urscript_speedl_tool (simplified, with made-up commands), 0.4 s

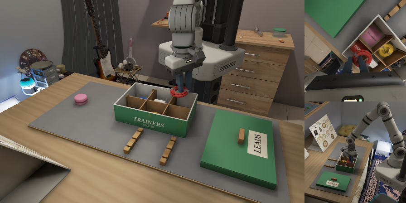R 108 342 616, 11 99 6, -88 12 -45, 20. Camera 456, 0 54 84, 100 1 0

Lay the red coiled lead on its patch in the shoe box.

speedl(in_tool([0.007, -0.025, 0.005, 0.02, 0.01, 0.07]), a=5)
rq_move(220)
